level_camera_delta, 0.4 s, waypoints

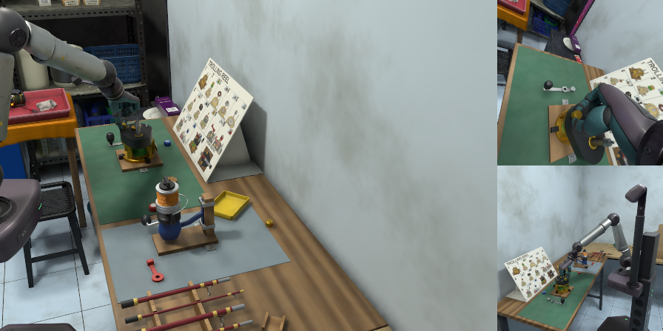R -387 666 1475, 1 100 1, 23 -1 97, 6, tips 15 32 124, 16 62 126, 6 44 69, -10 41 63, -21 41 57. Base. Camera 794, 1 48 88, 100 -3 0

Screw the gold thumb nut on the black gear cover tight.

R500500500500500500506t494496500i506503500m500500499r500500500l500500500
